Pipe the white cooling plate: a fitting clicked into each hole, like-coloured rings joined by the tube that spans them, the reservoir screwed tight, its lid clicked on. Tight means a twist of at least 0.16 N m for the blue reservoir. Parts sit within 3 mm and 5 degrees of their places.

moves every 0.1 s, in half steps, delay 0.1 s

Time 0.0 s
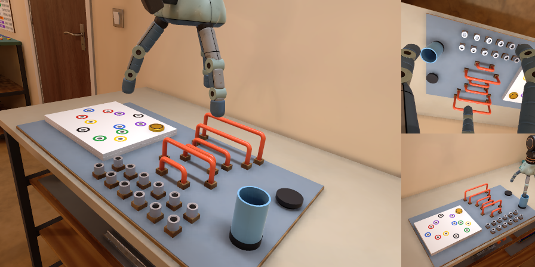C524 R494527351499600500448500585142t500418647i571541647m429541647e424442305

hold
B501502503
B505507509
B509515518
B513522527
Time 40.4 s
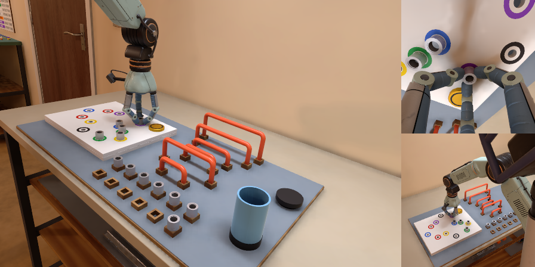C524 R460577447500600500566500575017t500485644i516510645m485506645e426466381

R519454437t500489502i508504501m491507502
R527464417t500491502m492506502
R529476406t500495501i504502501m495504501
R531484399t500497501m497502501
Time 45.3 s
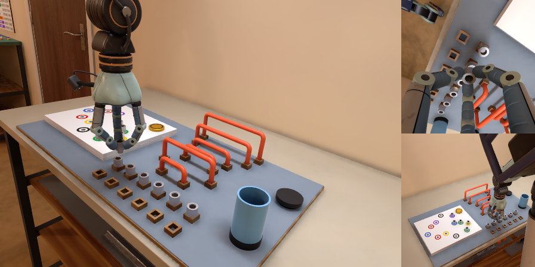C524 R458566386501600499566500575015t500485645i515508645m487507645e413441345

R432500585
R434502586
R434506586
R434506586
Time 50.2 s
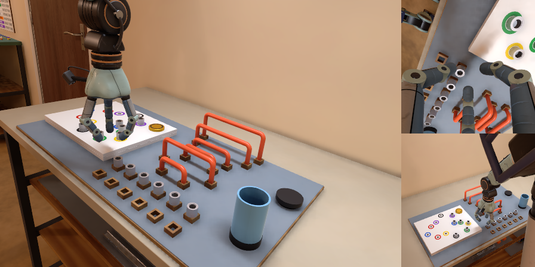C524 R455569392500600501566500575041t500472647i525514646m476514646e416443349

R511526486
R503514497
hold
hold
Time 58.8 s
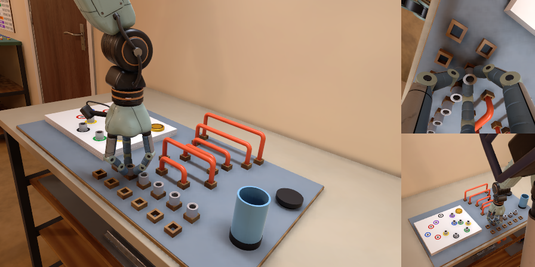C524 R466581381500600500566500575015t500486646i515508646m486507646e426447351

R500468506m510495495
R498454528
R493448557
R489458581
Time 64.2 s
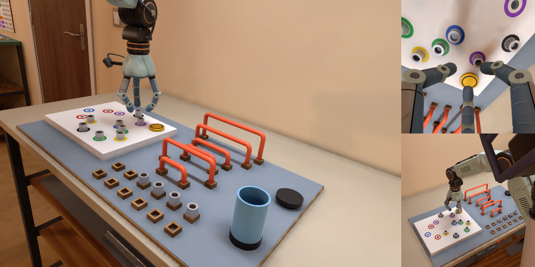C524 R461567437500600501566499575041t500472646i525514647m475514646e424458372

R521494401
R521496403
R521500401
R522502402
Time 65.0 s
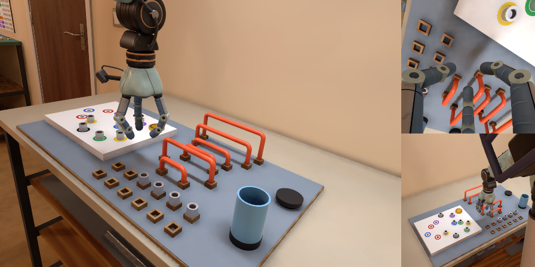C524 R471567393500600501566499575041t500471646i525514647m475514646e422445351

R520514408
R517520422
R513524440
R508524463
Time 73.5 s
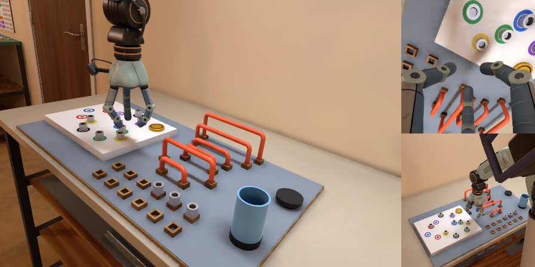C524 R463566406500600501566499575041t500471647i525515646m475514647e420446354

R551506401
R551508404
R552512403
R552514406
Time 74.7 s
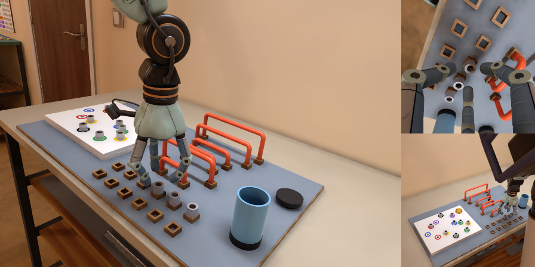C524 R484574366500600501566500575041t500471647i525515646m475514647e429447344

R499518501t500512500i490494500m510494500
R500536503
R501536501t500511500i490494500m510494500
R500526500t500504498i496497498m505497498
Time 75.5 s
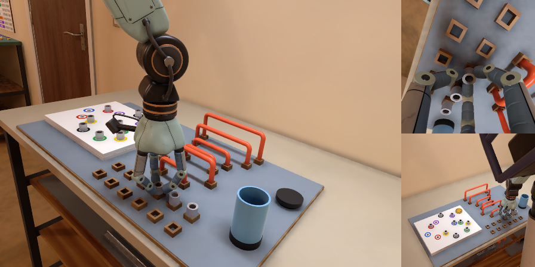C524 R484581366500600500566500575015t500485645i515508645m486507646e434450347

hold
R500498500
R500484500i493496497
R497468503
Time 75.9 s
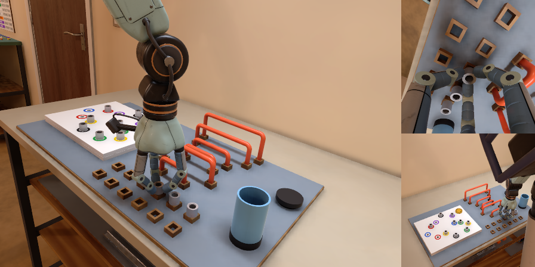C524 R484580367500600501566500575016t500485645i515508645m486508646e433449346

R486456529i492496496m508497496
R476454557t500505498
R466462578m508496496
R461474590i491496496
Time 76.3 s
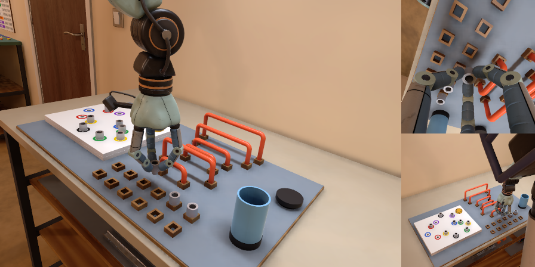C524 R479571377501600500566500575015t500485645i515508645m486508645e426446347

R458482593t500506497i490495495m509495495
R458486596
R458490596
R458492593
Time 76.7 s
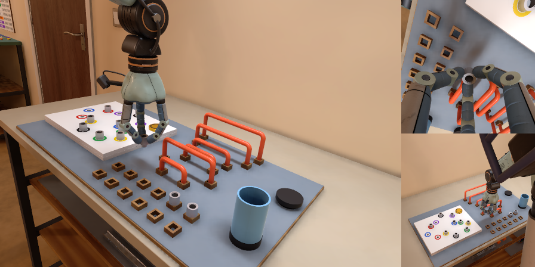C524 R469567398501600500566500575015t500485645i514508645m486507645e422447353

R458494593
R458494596
R458496596
R458498596
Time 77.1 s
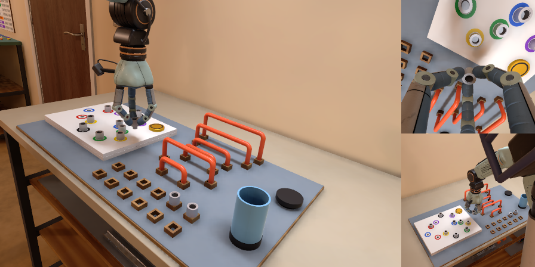C524 R460566419501600499566500575015t500485645i514508645m486507645e421450362

R459500594
R459502594m510497496
R456504594
R455506596
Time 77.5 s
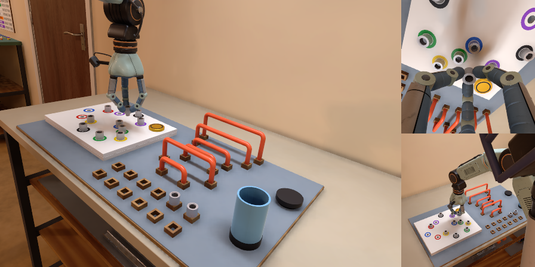C524 R449566443500600499566500575015t500486645i514508645m486508646e419457374

R459510594
R462514591
R467518577
R471522561
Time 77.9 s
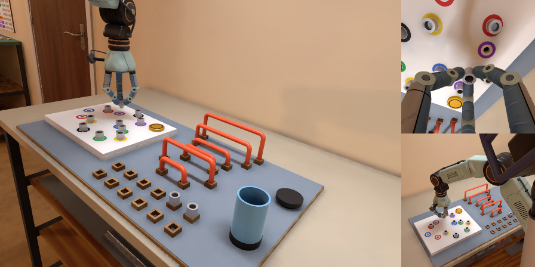C524 R442569459500600499566500575015t500486645i514508645m486508646e417467386

R482524536
R495520514
R499512504
hold
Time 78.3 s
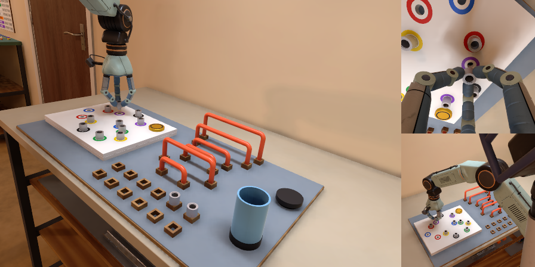C524 R440573464500600500566500575015t500486645i514508645m486508646e417472390

hold
hold
R501508501
R500518503
R500524503
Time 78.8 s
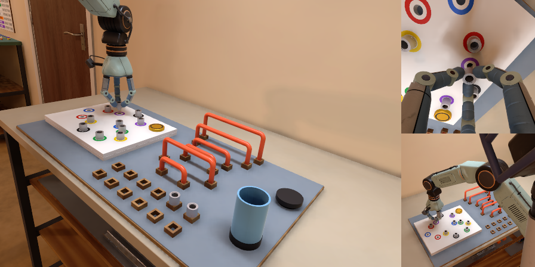C524 R440575465500600500566500575015t500486645i514508645m486508646e417473391

R500522503
R500514500
hold
hold
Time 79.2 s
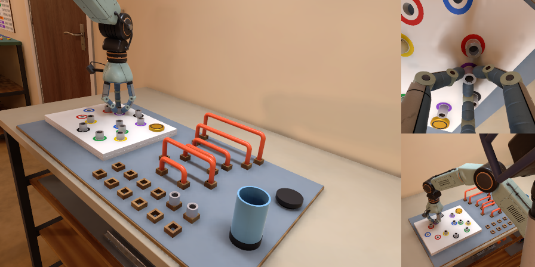C524 R440579465500600500566500575015t500486645i514508645m486508646e417474392

R500502500t500509496i486494493m513493493
R500508500t500517490i476488484m523487484
R500514500t500525484i468483475m531482475
R500520500
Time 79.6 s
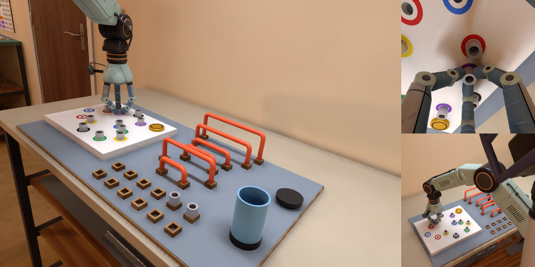C524 R440579465500600500566500575013t500487644i513509645m487506645e417475392

R500522500i469482475m531484476
R500526500m531486477
R500526500i471481476m531485476
Ri471481477
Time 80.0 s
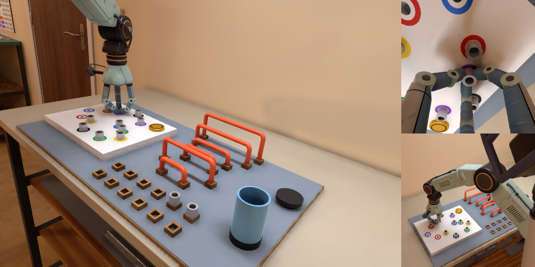C524 R440580465501600501566499575012t500488644i512509644m486504644e417475392

hold
hold
R500508500t500512494i484489491m517492491
R500494500t500501500i499500500m501500500
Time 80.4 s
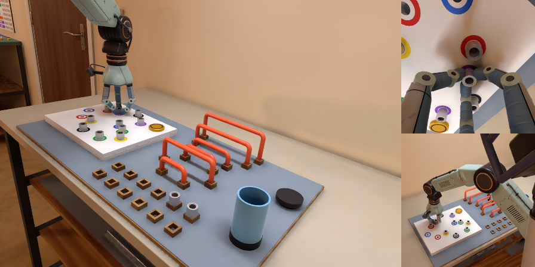C524 R440580465500600501566499575012t500487644i512510644m486504644e417475392

R500480500t500498500i501501500m499501500
R503466494t500496499i503502499m497502499
R515454470t500490500i508504500m493506500
R527456443t500488501i509504501m491508501
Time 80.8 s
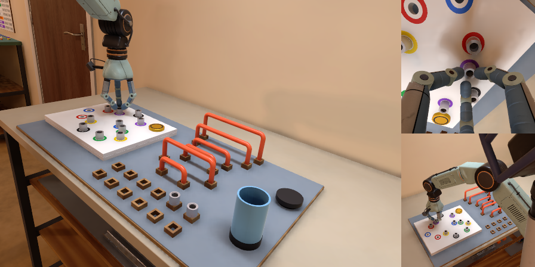C524 R441573462500600500566500575021t500482644i516512644m483506644e417470389

R538464423t500490502i508503502m493507502
R544476412i505501502m496505502
R545486407t500497501
R545488407i502500501
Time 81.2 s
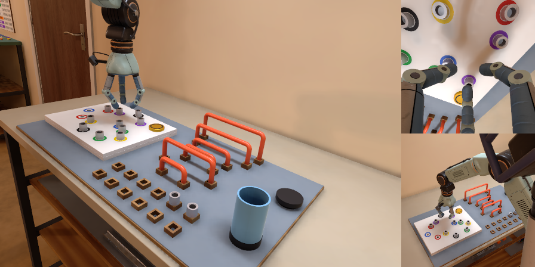C524 R450568444500600501566499575039t500472646i524514646m476513646e420459376

R545490407
R545494407
R546496406
R546496409
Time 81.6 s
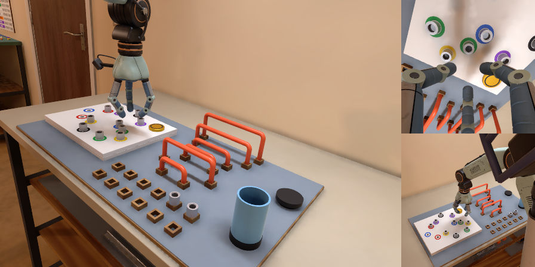C524 R460566423500600501566499575040t500472646i524514647m476514647e421452364

R546498409
R545500407
R546502406
R545502407
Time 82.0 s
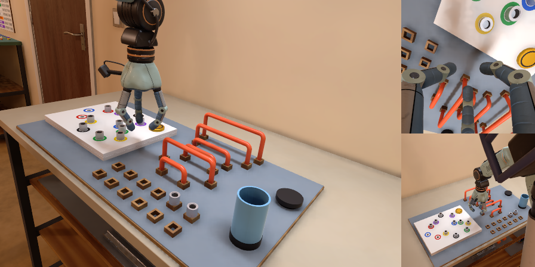C524 R470566403500600501566499575041t500472646i525514647m476514647e423447355

R545504407
R546504409
R546506406
R545510407
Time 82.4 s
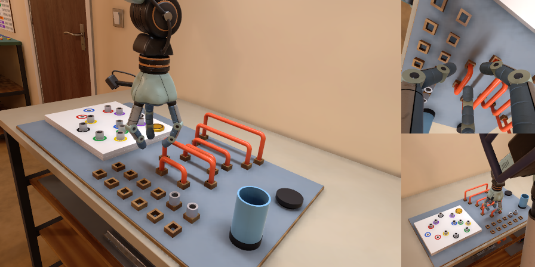C524 R480567383500600501566499575041t500472646i525514647m476514647e425446348

R546512409
R544516412
R537520424
R530522440
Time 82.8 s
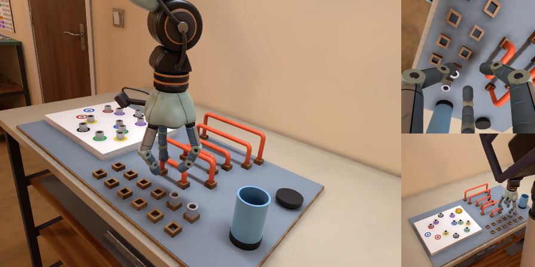C524 R490570364500600501566499575041t500472646i525514647m476514647e431447343

R518520464
R507520484
R503512494
hold
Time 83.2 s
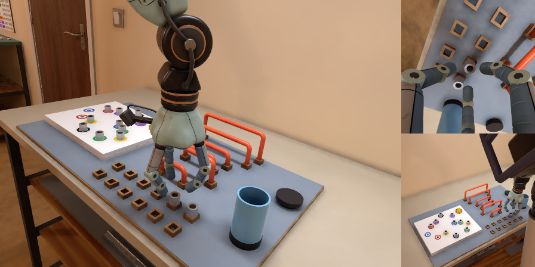C524 R492574359500600501566499575041t500472646i525514647m476514647e434448342

hold
hold
R500520503t500511501i489494500m511494500
R500536503
R501536501t500511500i490494500
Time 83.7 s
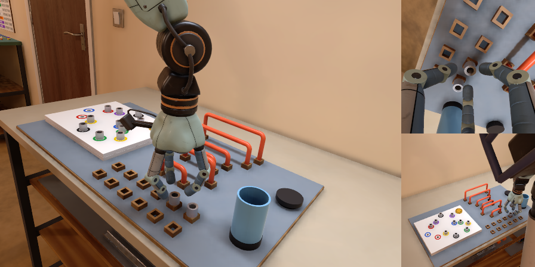C524 R492578359500600500566500575026t500479647i518511647m482510647e436450343

R500524500t500504498i495497498m506497498
R499512499t500506497i492495496m508496496
R500504500t500507496i489494494m510494494
Rt500507497i489494494m511494494
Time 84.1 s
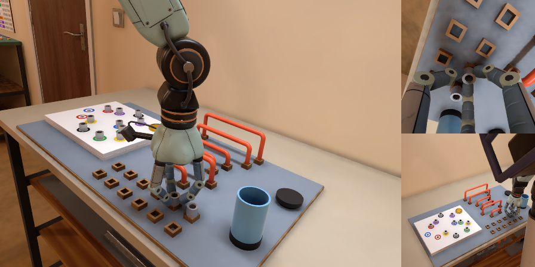C524 R492581359500600501567500575016t500485645i514508646m486508646e438452344

hold
hold
R499498499
R499482499
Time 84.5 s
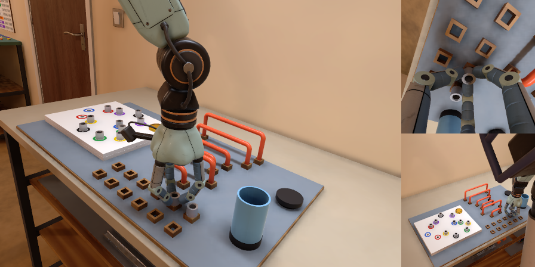C524 R492581359500600501566500575015t500485645i514508646m486507646e438452344

R497464503
R482448522
R464440543
R447450563
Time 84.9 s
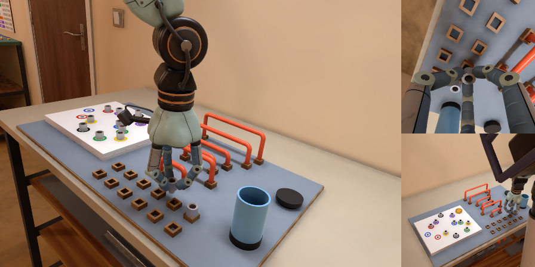C524 R488571364500600501566499575015t500485645i514508646m486507646e430446343

R436466575
R434478580
R432484582
R434488580
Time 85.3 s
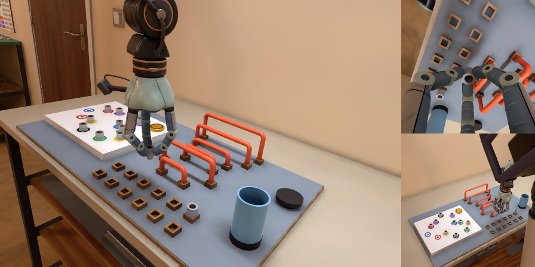C524 R474565381501600500567500575015t500485645i514508646m486507646e420443345

R432490582
R431494583
R431498583m511496495
R432500582
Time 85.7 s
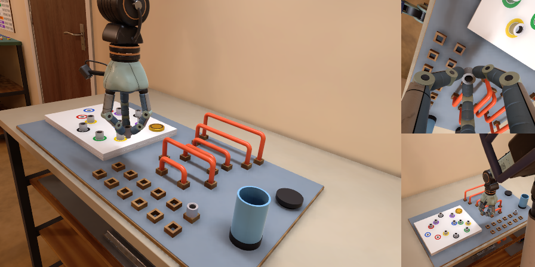C524 R459563398501600500567500575015t500485645i514508646m486507646e415443350

R431500583
R431502583
R431504583
R431506583
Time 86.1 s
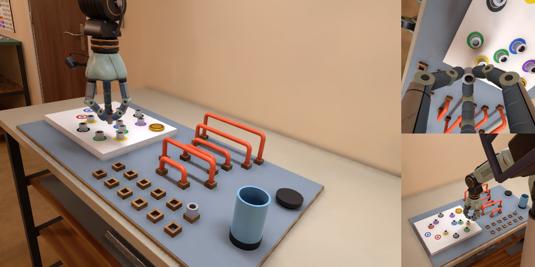C524 R444564416501600499566500575015t500485645i514508646m486507646e413445357

R432508585
R432510582
R432512582
R432516582
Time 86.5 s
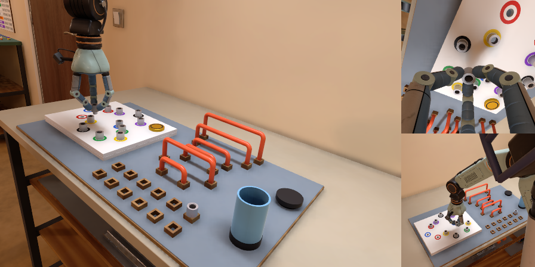C524 R429565434501600499566500575015t500485645i514508646m486507646e410450368

R435520579
R445524569
R456526555
R471524533
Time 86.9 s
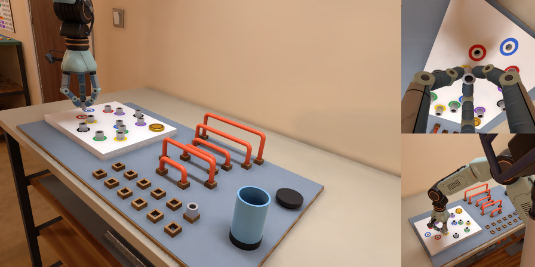C524 R416570449501600499566500575015t500485645i514508646m486507646e406457379

R489522514
R497514503
hold
R500500500501500501500
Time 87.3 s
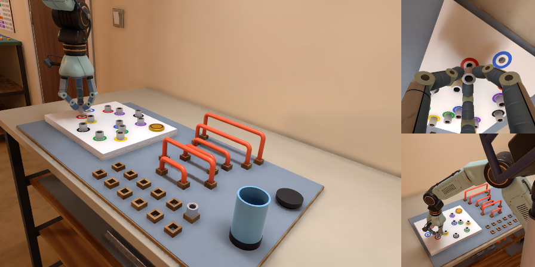C524 R414573451501600500566500575015t500485645i514508646m486507646e406459381

Rt500507497i489496495
hold
hold
R501508501
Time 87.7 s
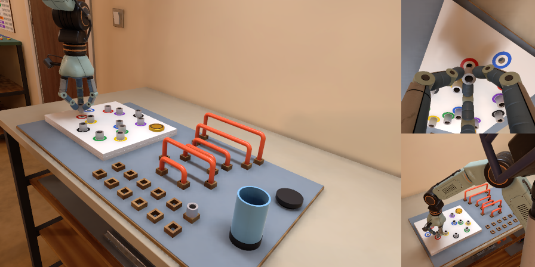C524 R414573451500600500566500575015t500485645i514508646m486507646e406459381

R501518501
R501524501
R500524500
R500514500
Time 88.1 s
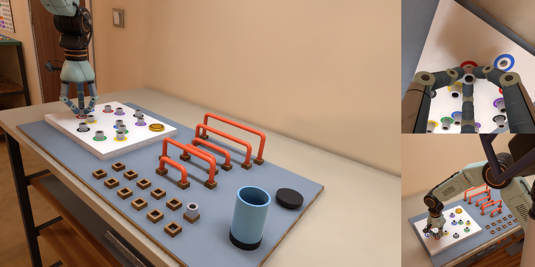C524 R415578452500600500566500575015t500485645i514508646m486507646e407461384

hold
hold
R500504500t500509496i486493493m515494493
R500508500t500517490i475487483m525488483
R500514500t500524485i467482474m533483474
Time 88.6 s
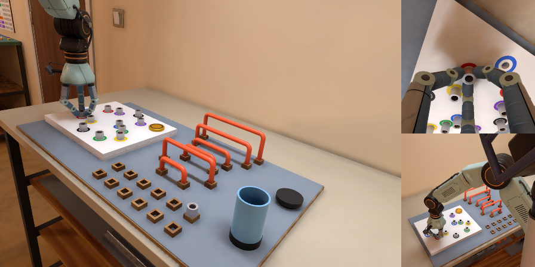C524 R415579452500600500566500575014t500486645i514508646m487507646e407461384

R500520500t500524484i467482473
R500524500t500523485m532484475
R500528500i468481474m531483475
hold
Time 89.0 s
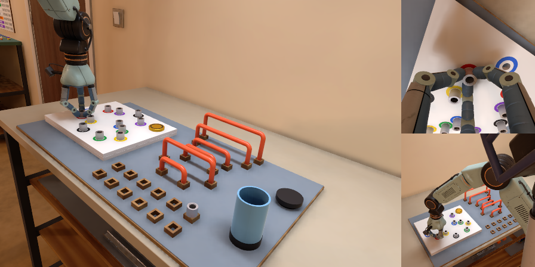C524 R415580451500600501566499575012t500487644i513508645m488506644e407462385

hold
R500510500t500518490i475485482m524487483
R500494500t500506497i490494496m509496496
R500480500t500499500i501500500m500501500
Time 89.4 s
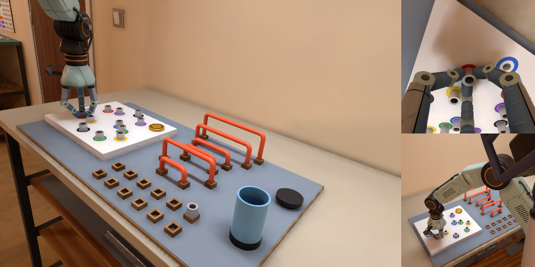C524 R415580451500600501566500575013t500486644i514508645m487505644e407462384

R501466496t500497500i502501500m498502500
R521452476t500496499i503502499m497502499
R543452450t500489501i508505500m490507501
R558466431t500489502
